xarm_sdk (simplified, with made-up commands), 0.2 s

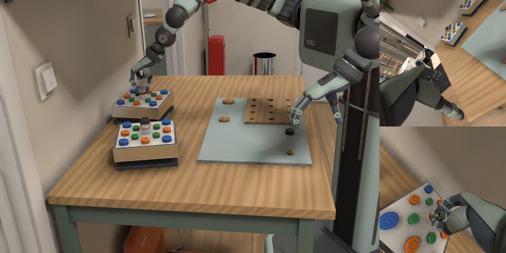R 615 -327 109, -1 0 -100, 80 -61 -1, 22, tips 12 22 104, 20 57 105, 6 56 105, -8 34 50. L 415 338 183, 1 0 -100, -90 44 -1, 81, tips 13 10 103, 18 -89 104, 3 -89 105, -11 -90 102. Base. Camera 1006 1014 563, -35 -84 -40, -91 41 -5
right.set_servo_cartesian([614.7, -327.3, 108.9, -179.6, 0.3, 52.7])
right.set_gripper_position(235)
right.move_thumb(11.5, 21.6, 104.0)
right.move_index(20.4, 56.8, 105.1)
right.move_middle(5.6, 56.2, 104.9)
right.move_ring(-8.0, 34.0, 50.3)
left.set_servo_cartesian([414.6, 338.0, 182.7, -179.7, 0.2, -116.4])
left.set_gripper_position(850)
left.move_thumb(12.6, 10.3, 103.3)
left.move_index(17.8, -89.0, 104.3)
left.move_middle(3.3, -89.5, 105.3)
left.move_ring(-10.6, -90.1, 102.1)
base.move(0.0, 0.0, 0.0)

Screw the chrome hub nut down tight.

right.set_servo_cartesian([616.3, -325.0, 110.1, -180.1, 0.6, 26.2])
right.set_gripper_position(78)
right.move_thumb(15.5, 34.6, 101.0)
right.move_index(19.3, 49.9, 103.1)
right.move_middle(4.6, 50.2, 102.9)
right.move_ring(-8.1, 34.0, 49.6)
left.set_servo_cartesian([414.7, 338.4, 182.5, -179.7, 0.1, -116.4])
